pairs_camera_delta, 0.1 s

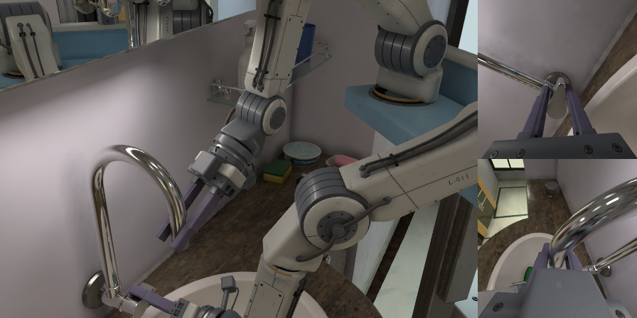R -101 118 678, -56 80 -20, -70 -33 63, 26. L -185 256 855, -87 -23 44, 26 53 80, 29. Camera 1551, 0 -88 -47

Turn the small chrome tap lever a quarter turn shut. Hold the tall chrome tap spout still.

R: position x=+1 y=+0 z=-1 rotation rx=+0.0 ry=-0.2 rz=+0.0 grip=-26 | L: position x=-2 y=-4 z=-5 rotation rx=+11.0 ry=+3.0 rz=-5.7 grip=-29
